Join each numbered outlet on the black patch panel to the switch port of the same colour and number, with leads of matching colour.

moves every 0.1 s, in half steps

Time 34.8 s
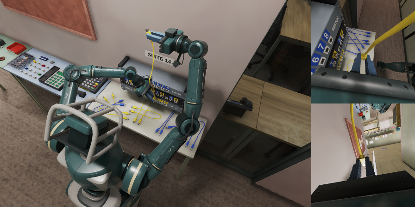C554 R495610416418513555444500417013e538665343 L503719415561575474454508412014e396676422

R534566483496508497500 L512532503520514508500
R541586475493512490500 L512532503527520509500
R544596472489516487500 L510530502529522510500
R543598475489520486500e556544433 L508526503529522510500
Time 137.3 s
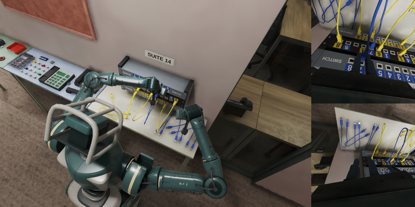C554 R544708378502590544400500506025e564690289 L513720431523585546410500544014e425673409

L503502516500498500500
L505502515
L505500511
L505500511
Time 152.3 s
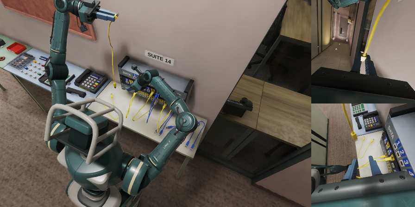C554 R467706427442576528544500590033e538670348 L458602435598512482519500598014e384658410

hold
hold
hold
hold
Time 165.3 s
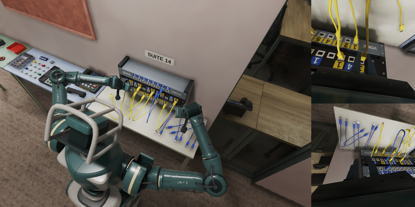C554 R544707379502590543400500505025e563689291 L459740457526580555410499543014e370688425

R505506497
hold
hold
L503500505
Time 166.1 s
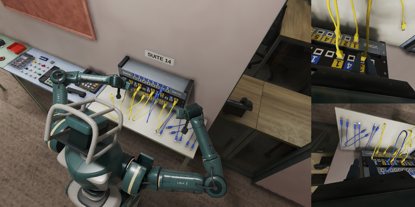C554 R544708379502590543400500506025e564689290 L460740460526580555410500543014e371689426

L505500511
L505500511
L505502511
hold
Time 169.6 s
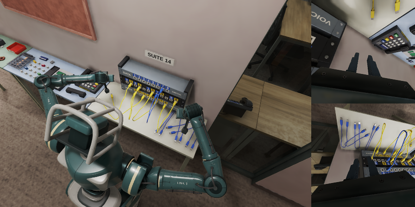C554 R544708379502590543400500506025e564689290 L421740476497572570400500495026e350693419

L490600507507474501500e529530524
L496600502507476501500e539528525
L498600501507478501500e544532526
L500602500504480500500e543542524
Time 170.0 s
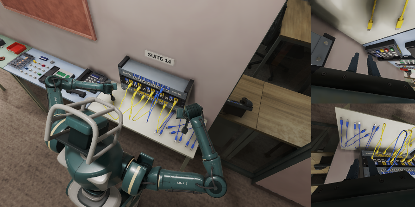C554 R544708379502590543400500506025e564689290 L420762477484568572402500478026e358700424

L500602500503486501500e541544520
L500598500501492502500e537544516
L500576500500496500500e522534509
L499552498e516524506
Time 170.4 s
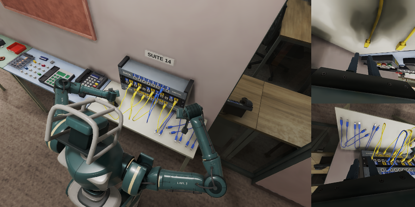C554 R544708379502590543400500506025e564690290 L420781477479567571404500472026e366708427

L500526500
L502510499
hold
L500500500
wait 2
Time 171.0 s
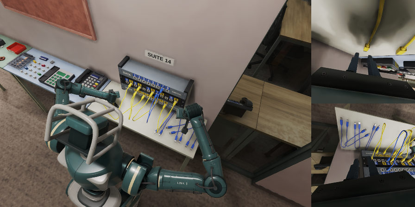C554 R544708379502590543400500506025e564689290 L420783477480567571404500473026e367710428

L495508498
L492518497502500499500
L493528499
L496528502
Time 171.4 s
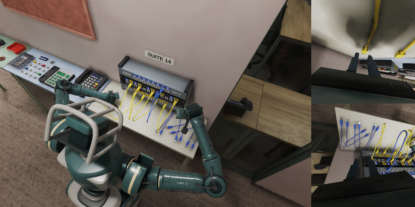C554 R544708379502590543400500506025e564689290 L419786477480567572404501473026e366712428

L500524500500498500500
L500516500
L500508500
hold
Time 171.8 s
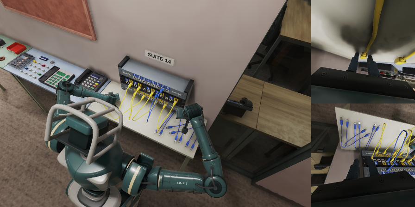C554 R544708379502590543400500506025e564689290 L419790477479567571404501472026e367714428

hold
L500500500500500500474
hold
hold
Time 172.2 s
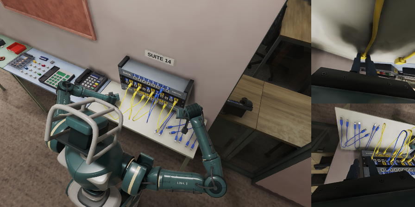C554 R544708379502590543400500506025e564689290 L419790477479567571404501472014e367714428

hold
hold
hold
R500500500500500500508 L500480500
L500456500
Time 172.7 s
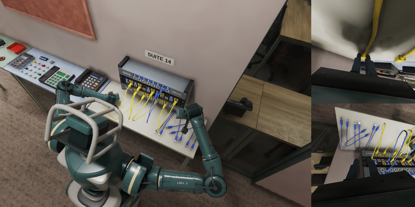C554 R544708379502590543400500506031e564689290 L419787477479567572404501472014e367714428

L502426499e484460494
R498500501501502502500 L505406496501502502500e479450493
R485500510500506504500 L508394489501508502500e477450489
R468500520495510507500 L513394485503514501500e471452485
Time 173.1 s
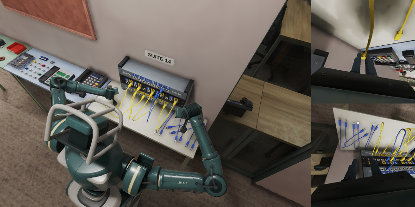C554 R542708380502590543400498509033e564689291 L421767475482566573403500476014e362704426

R450500531491518513500 L516396483507520501500e472458483
R441498538491526518500 L519396484510524502500e471460481
R441498538489528519500 L520396481510528502500e467464478
R443498534489528519500 L521396479510530502500e464468475
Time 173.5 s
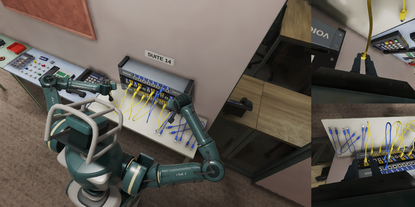C554 R530707388498594535405487527033e561680302 L425745471496561579400500495014e355695422

R447498533490530520500 L523398478509534500500e462472472
R450500531490530520500 L523400478511536499500e461478470
R454500529487528520500 L522402481511536499500e459484471
R458500527489528519500 L522408481510534497500e462488472
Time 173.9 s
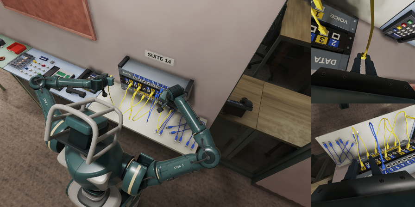C554 R520707394491595528416477549033e557674313 L429723467517555582402500520014e347690416

R458498527490528520500 L522412481512536497500e464492471
R457498525490528520500 L521412479512536497500
R459498525489528519500 L521414479511536495500
R459500526489528519500 L520416481510536493500
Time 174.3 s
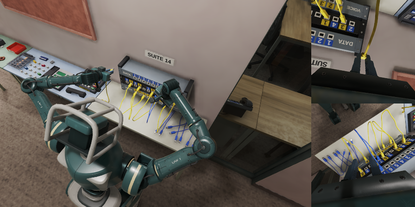C554 R511707400483596523432471567033e554670321 L434705462540548578411500546014e339689410

R459500526490528520500e479486530 L520418481510536493500
R460498524490528520500 L520418481509536496500
R462498523489530519500 L520418481508536494500e489492486
R463498525487530520500 L520418481509536491500
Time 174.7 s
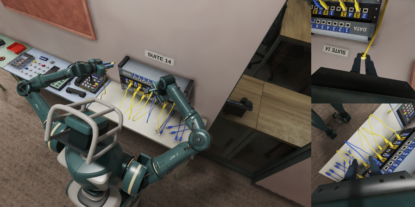C554 R502707405474594520453469583033e549668327 L438687458562541567426500568014e335689406

R459500526487528520500 L519418480509536491500
R459500526490528520500 L519418480507534492500
R460498524490528520500 L521416479507534492500
R460498524489528519500 L523416478506536490500
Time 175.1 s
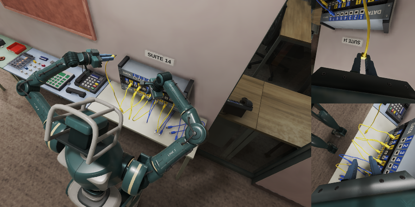C554 R494706411464591519476471593033e546667333 L442669453580533551446500584014e336688406

R459500526489528519500 L521416479506536490500e518484509
R459500526489528519500 L521414479506536490500e526478512
R459498526490528520500 L523410478504536489500e533476517
R455498526490530520500 L524408477504536489500
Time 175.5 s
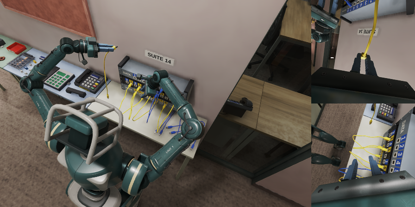C554 R485706417455587520500478597033e543667339 L447650449592525529470500596014e341683409

R454500529489530519500e488510526 L524402475504536489500
R452500530489528519500e488514530 L524400475504536489500
R450498531490528520500e489518532 L525398474501534488500
R447496533490528520500e486514531 L525396474501530488500
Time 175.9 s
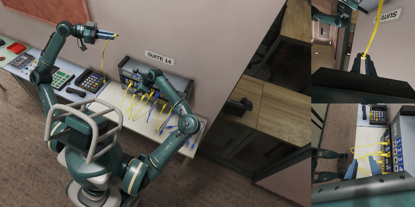C554 R474706423448582523524488596033e540669345 L452628444598518504496500600014e355676414

R441498535489528519500e476506532 L524394473500528491500
R438498537489528519500e467498529 L524398475500524491500
R443500530492522515500e470496526 L520420481499518494500e584456490
R458500523495516512500e477496518 L513444489500510496500e562468490
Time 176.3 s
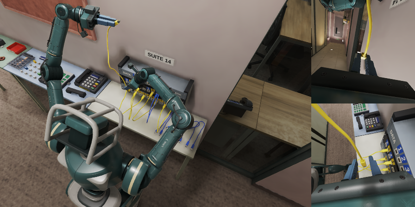C554 R462705430443577528542499591033e534670352 L457609439598513487513500599014e374665414

R477500511 L505472497
R493500504 L500490500499500498500
hold
hold
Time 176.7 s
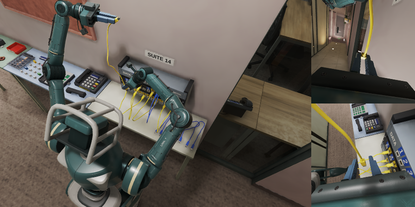C554 R460705431442576528544500590033e532669353 L457607439598512487514500599014e378663413

hold
R500500500
hold
hold
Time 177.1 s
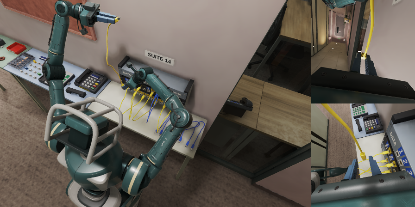C554 R460705431442576528544500590033e532669353 L457607439598512487513500599014e378663413

hold
hold
hold
hold
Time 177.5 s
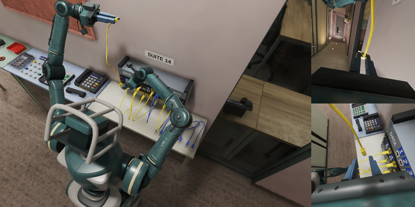C554 R460705431442576528544500590033e532669353 L457607439598512487513500599014e378663413

hold
hold
hold
hold
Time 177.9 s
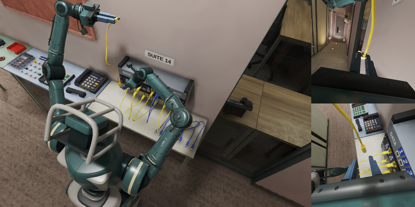C554 R460705431442576528544500590033e532669353 L457607439598512487513500599014e378663413

hold
hold
hold
hold
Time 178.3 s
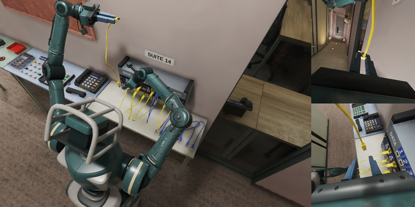C554 R460705431442576528544500590033e532669353 L457607439598512487513500599014e378663413

hold
hold
hold
hold
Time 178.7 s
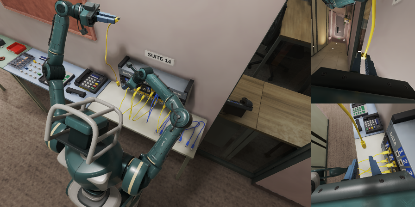C554 R460705431442576528544500590033e532669353 L457607439598512487513500599014e378663413

hold
hold
hold
hold
